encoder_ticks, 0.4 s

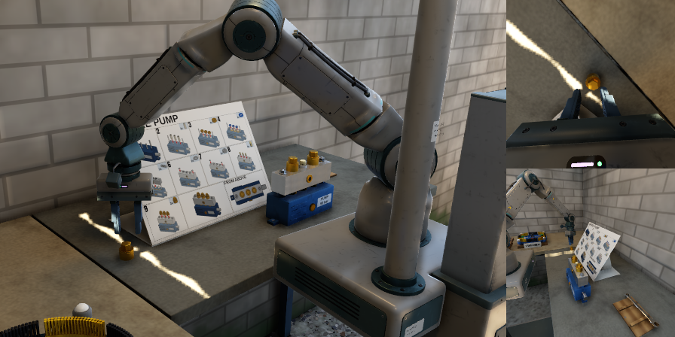R joints -61 46 -23 93 22 46 63, 449 398 72, 0 -1 -100, 55 83 -1, 33. Torso joints 577. Base. Camera -537 845 587, 74 -59 -33, -61 -79 4
1351,2571,1792,3106,2296,2570,2766,33,577,0,0,2048

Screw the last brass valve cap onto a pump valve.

1348,2585,1796,3099,2299,2556,2769,33,577,0,0,2048
